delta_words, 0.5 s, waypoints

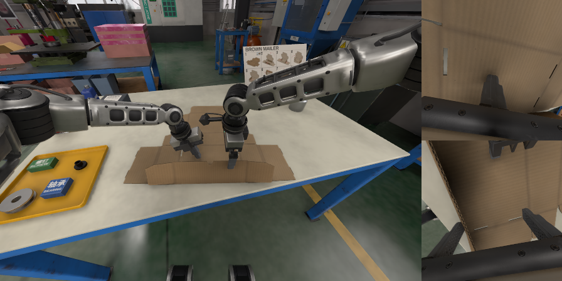R 64 365 340, 0 99 14, -2 -14 99, 110. L -53 433 381, 35 94 2, 94 -35 1, 0. Base. Head 0 43. Camera 448, 0 68 73, 100 0 0

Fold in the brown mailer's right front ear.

R right 16 up 33 near 57 tipaway 0 L down 15 near 3 tipnear 1 open 1 B500500500 E501500
